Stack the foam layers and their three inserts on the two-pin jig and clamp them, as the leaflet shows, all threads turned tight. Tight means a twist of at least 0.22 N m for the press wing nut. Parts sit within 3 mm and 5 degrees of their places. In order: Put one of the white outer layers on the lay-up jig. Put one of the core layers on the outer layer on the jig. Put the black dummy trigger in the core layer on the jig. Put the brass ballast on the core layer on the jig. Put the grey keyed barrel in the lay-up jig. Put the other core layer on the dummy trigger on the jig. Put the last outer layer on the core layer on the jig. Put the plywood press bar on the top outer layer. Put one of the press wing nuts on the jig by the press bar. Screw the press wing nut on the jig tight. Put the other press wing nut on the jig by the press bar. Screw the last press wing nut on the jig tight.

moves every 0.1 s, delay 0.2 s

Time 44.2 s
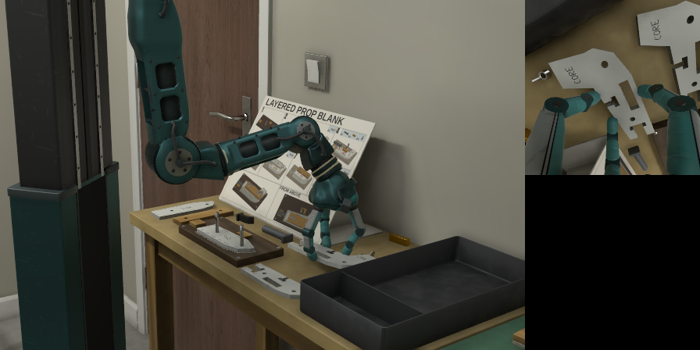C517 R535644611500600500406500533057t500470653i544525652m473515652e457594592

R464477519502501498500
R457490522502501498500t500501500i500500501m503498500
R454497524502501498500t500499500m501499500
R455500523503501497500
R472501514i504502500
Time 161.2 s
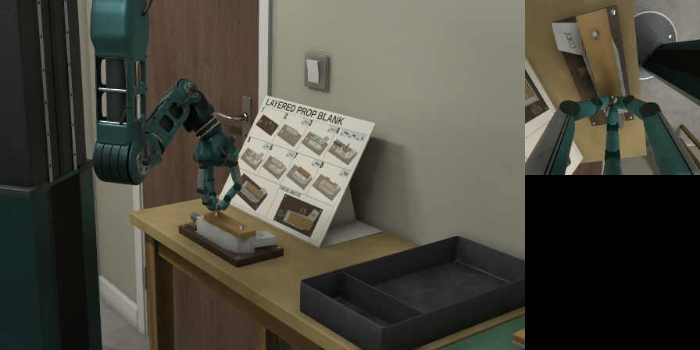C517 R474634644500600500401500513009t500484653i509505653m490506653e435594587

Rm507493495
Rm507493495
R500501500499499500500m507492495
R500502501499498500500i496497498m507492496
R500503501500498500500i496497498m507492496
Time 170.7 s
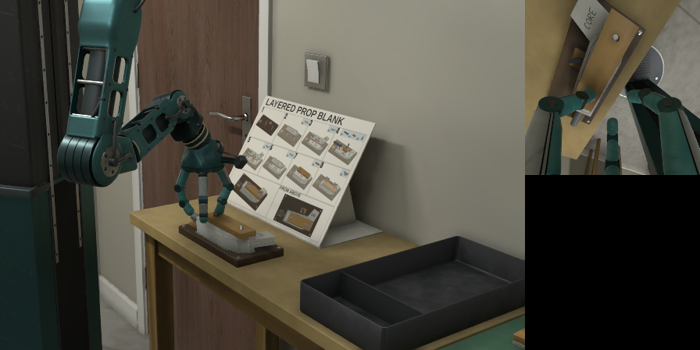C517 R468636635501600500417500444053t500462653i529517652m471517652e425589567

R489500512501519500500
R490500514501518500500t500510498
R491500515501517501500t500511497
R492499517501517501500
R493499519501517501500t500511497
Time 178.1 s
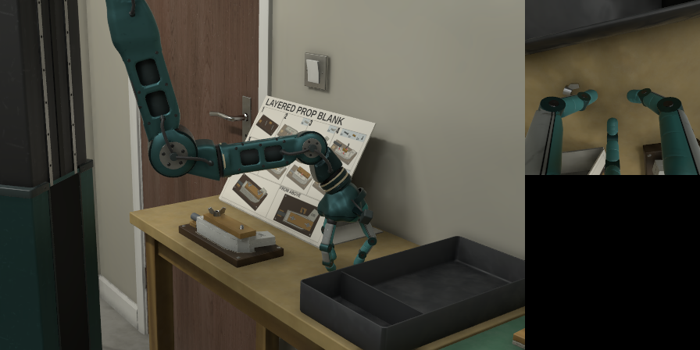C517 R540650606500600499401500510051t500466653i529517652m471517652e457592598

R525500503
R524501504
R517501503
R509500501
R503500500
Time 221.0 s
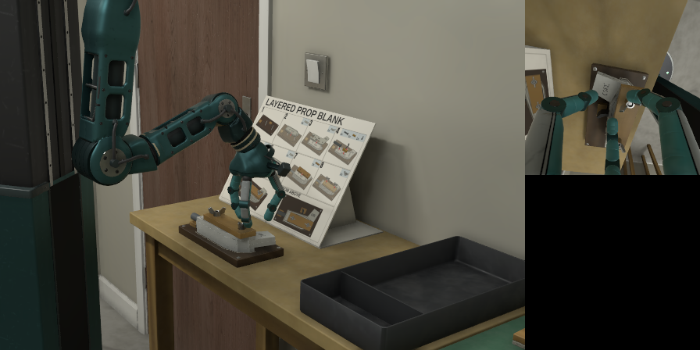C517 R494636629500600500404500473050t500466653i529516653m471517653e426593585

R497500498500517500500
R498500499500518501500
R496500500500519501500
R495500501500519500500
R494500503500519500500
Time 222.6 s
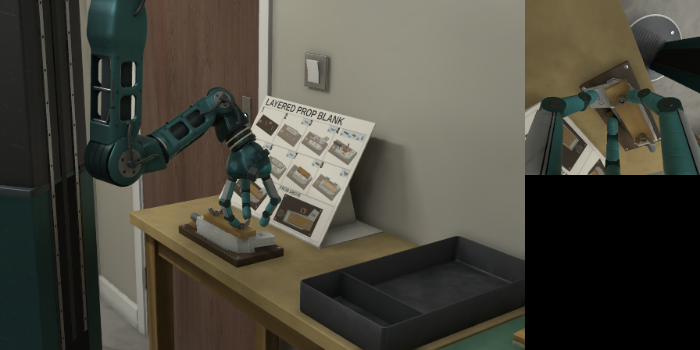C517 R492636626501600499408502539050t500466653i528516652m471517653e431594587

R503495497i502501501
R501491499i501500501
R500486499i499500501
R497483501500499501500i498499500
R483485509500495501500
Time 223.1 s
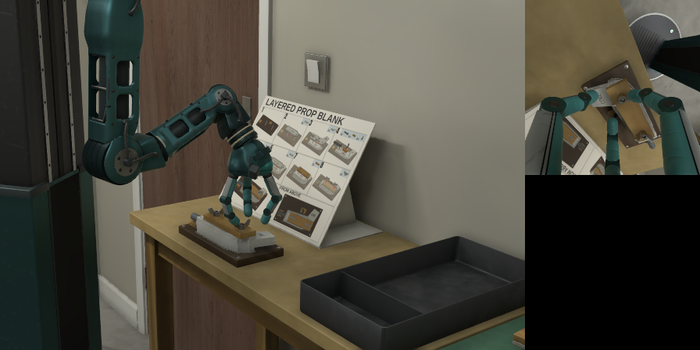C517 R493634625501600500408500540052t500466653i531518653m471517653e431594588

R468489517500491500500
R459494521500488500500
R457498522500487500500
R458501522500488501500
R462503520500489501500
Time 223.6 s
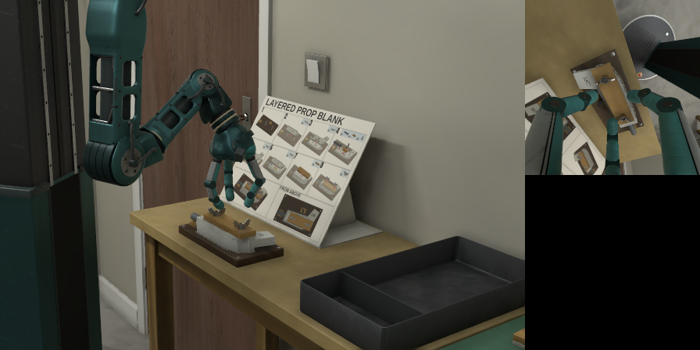C517 R481627631501600500404500529050t500466653i529517653m471517653e431594584

R470506516500491501500
R478509512500493501500
R487508507
R495506502
hold
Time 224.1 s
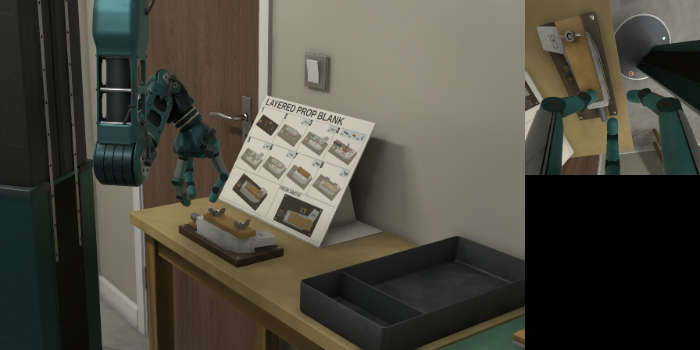C517 R463629641501600500401501511050t500466653i529517653m471517653e436594581

hold
R501500500
hold
hold
hold
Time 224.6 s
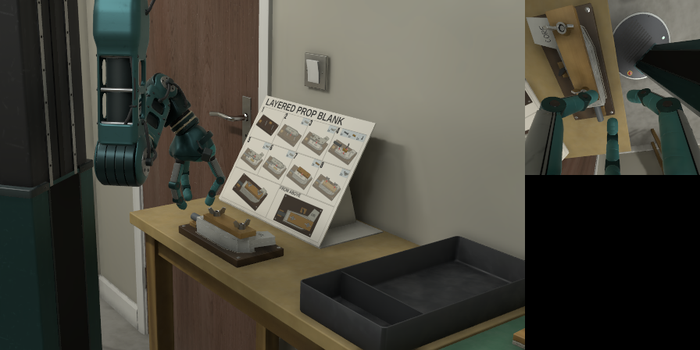C517 R462631641500600500400500510050t500466653i529517653m471517653e436594581

R500507500
R500513500
R500512500
R500509501
R499505504
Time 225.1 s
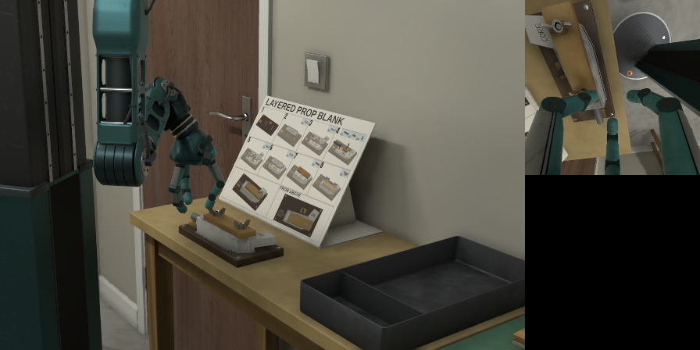C517 R462634641500600500400500510050t500466653i529517653m471517653e436593580

R499501508
R499500511
R499500512
R500499514501499501500t500501500
R502499516
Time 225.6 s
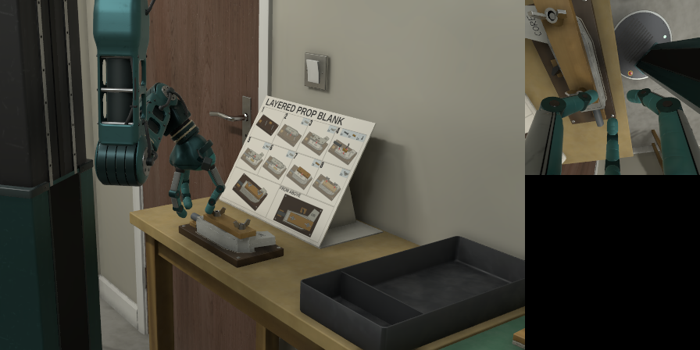C517 R462636643500600499401500510051t500466653i529517653m471517653e436594582

R502500515
Rt500501500
R501499513
hold
hold
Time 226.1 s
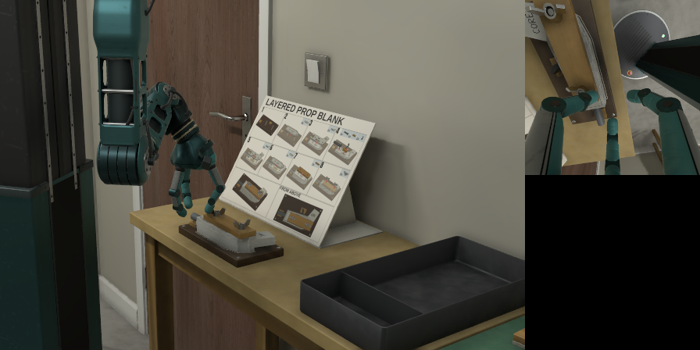C517 R462636645499600498401500512050t500467652i529517653m471517653e436594585

R501498503t500494500i504502500m496502500
R501497496t500487500i509505500m491505500
R501495495t500479499i514508500m487508500
R500492497t500478499i512507500m488507500
R499485497t500487499
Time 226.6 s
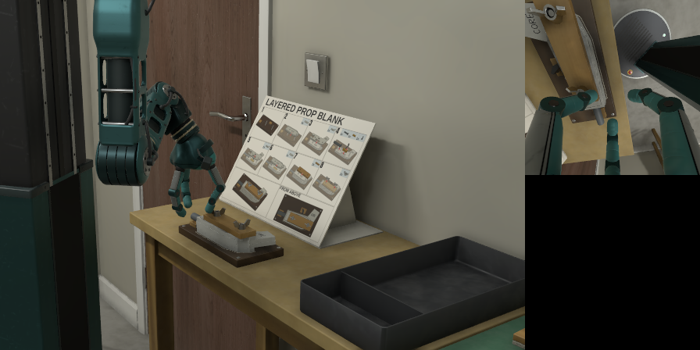C517 R462636644499600500401499511057t500463653i532518653m468519653e436594583

R497479496501499499500t500499500
R496471496504496497500t500505501
R495466496507494495500
R495469496507493494500
R495475496506494493500t500501500
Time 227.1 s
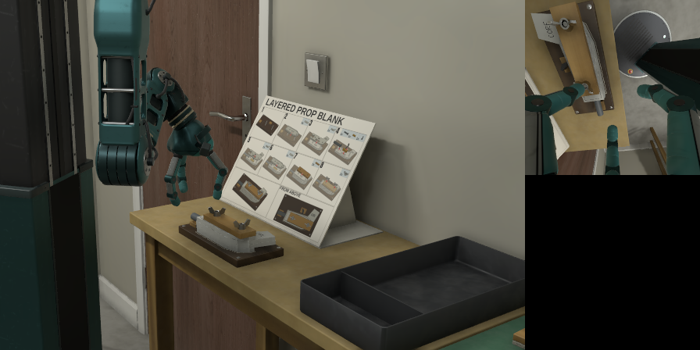C517 R461626642502600503400501507086t500446652i544525653m456525653e436594581

R497484497505496495500
R499492499503498498500
R500497500501499499500
hold
hold
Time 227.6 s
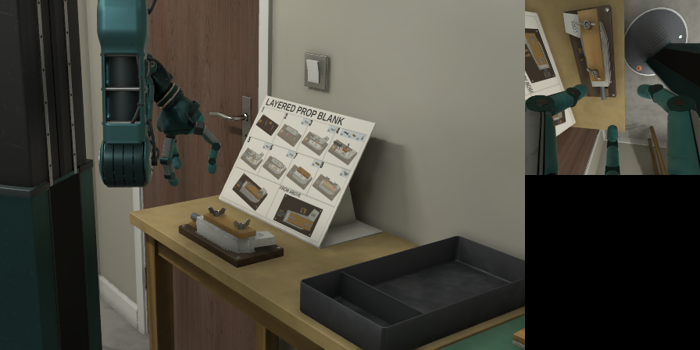C517 R459614641510598514401511499085t500449653i544525653m456525653e439593576

hold
hold
hold
hold
hold
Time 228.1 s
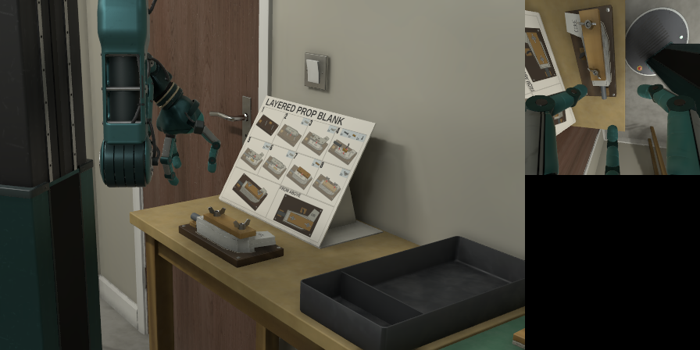C517 R459614641511598514401511498085t500449653i544525653m456525653e439593576

hold
hold
hold
hold
hold
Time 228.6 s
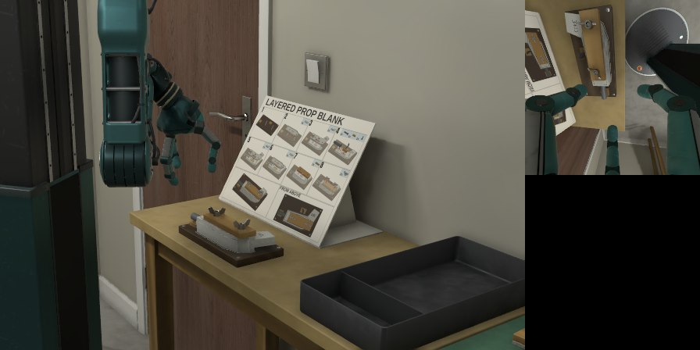C517 R459614641511598514401511498085t500449653i544525653m456525653e439593576

done
